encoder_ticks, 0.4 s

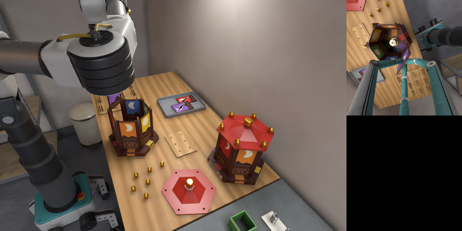R joints 92 47 -83 121 -86 97 131, 374 -117 266, 1 -1 -100, -55 83 -1, 0, tips 0 -8 199, 4 4 198, -4 4 199. Torso joints 435. Camera 254 -837 674, 38 68 -63, 88 -48 1
3095,2578,1104,3427,1073,3152,3543,0,0,-8,199,4,4,198,-4,4,199,435

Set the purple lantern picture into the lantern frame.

3051,2579,1078,3434,1015,3119,3546,15,0,9,193,-14,-8,189,15,-9,189,435
